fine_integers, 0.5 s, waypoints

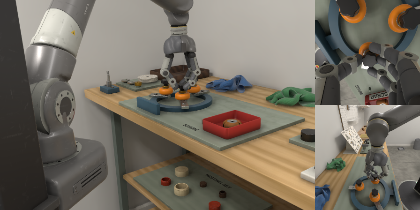R 679 -65 103, 0 0 -100, 59 -81 0, 27, tips 0 -22 175, 30 11 175, 0 29 179, -30 11 175. Base. Camera -459 -531 390, 86 43 -28, 43 -90 -6
67923,-6451,10265,-29853,-9741,-64,2709,0,-2153,17507,3034,1133,17495,0,2887,17891,-3034,1112,17475,0,0,0

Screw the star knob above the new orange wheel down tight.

68256,-6542,10251,-30589,7193,-65,1192,0,-699,16906,3034,1211,17507,0,977,17379,-3034,1218,17477,-16,0,-1
